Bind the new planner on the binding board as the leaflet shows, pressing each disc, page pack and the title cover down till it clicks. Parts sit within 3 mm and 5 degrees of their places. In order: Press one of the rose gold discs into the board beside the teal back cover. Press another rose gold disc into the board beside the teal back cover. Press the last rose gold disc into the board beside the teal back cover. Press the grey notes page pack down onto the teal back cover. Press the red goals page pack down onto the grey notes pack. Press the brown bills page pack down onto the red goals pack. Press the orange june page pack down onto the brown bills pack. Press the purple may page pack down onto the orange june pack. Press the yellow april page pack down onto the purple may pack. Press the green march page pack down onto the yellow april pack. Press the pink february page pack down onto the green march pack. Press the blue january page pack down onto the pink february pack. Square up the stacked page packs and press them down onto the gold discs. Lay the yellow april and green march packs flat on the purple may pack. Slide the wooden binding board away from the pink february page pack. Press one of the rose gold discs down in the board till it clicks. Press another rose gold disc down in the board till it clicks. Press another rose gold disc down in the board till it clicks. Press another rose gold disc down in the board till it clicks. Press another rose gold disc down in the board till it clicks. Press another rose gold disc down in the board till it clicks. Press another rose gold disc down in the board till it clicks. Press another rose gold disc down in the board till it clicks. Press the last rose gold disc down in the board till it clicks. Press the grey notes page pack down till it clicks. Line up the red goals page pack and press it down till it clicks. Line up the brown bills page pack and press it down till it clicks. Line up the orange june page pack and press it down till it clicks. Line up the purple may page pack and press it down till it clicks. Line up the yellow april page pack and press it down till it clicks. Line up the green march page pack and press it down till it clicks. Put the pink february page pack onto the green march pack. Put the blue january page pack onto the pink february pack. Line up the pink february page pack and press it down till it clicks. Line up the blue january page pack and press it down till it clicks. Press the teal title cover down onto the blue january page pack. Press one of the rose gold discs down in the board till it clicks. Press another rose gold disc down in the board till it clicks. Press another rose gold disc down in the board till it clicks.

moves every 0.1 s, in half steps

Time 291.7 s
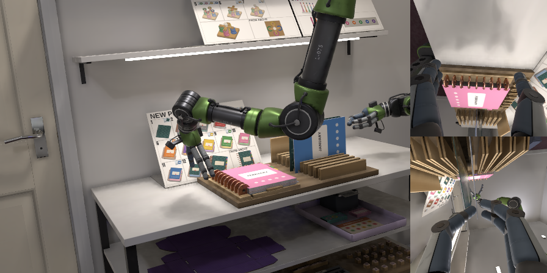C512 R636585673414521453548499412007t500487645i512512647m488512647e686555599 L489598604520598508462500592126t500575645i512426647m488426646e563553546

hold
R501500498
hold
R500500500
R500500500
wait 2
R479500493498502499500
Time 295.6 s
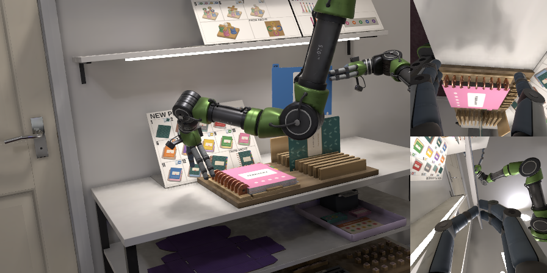C512 R612536660409506458541493409000t500494644i512506646m488507647e684556587 L489598604519598508462500592126t500575645i512426647m488426646e563553546

R456486429473520534500
R453492430472520533500
R451498429470522532500
R449502428469522530500
R447510425468524527500
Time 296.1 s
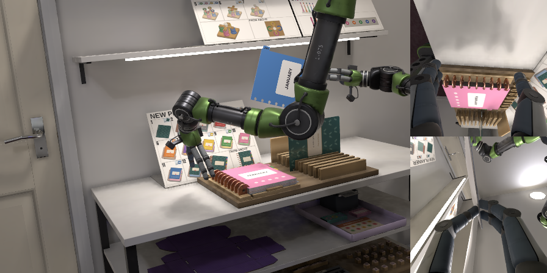C512 R600534645406477475530482406000t500494644i512506646m488507647e692554566 L489598604520598508462500592126t500575645i512426647m488426646e563553546

R446516422468524523500
R443524419465524519500
R440530415464526516500
R437536412463526518500
R436540409463524518500
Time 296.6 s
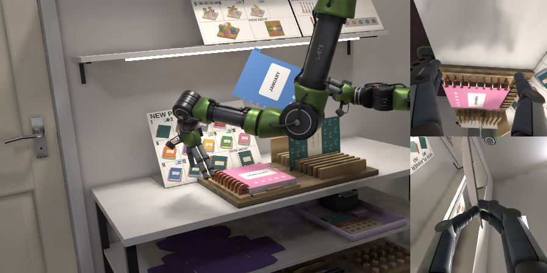C512 R587540628408460500517461409000t500494644i512506646m488507647e712549563 L489598604519598508462500592126t500575645i512426647m488426646e563553546

R437542412463524518500
R440546415463522518500
R444552421466522517500
R447558429466522517500t500525484m500474484
R451566440465524515500
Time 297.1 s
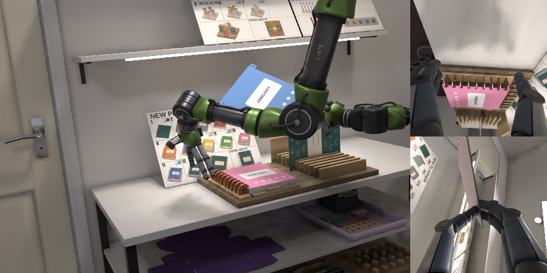C512 R574551612416452527509439421000t500494644i512506646m488507647e710552584 L489598604519598508462500592126t500575645i512426647m488426646e563553546

R453574450463524514500
R458584461463526509500
R461590471464526507500
R464598481463528505500t500524486
R466602487463528505500
